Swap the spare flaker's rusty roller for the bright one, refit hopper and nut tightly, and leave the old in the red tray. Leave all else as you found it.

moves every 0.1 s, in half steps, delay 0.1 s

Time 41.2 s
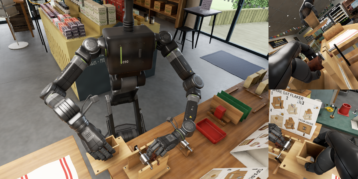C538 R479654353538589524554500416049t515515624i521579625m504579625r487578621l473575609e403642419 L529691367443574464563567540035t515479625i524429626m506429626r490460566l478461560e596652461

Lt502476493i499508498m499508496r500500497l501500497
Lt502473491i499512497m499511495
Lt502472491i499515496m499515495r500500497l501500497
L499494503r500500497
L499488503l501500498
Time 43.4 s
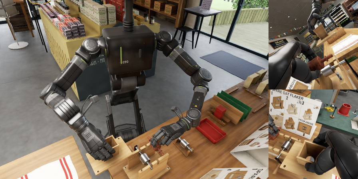C538 R479654353538589524554500416049t513514624i521579625m504579625r487579621l473575609e403642419 L533674369444575464563567540032t515477624i523430625m506430625r490458556l478459551e607642464

L577490558504490494500
L587488563504490492500
Rt502522496 L593492567506488492500
L594494565507488491500
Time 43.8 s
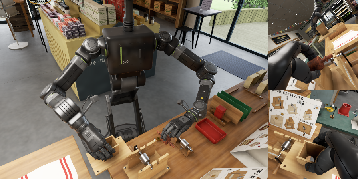C538 R479654353538589524554500416049t513514624i521579625m504579625r487579621l473575609e403642419 L547673379449578463563563546032t515477624i523430625m506430625r490458556l478459551e618637476

L595500560510486492500
L596502556510484492500
L597506553510482492500
L599510553509482490500
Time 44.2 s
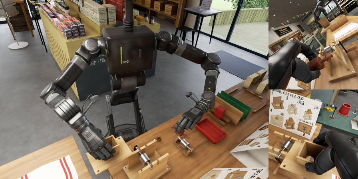C538 R479654353538589524554500416049t514514624i521579625m504579625r487579621l473575609e403642419 L566673391458583463561556556032t515477624i523430625m506430625r490458556l478459551e627629491

L596512551509482490500
L598512551510482492500
L596510551510482492500
L598510551510482492500
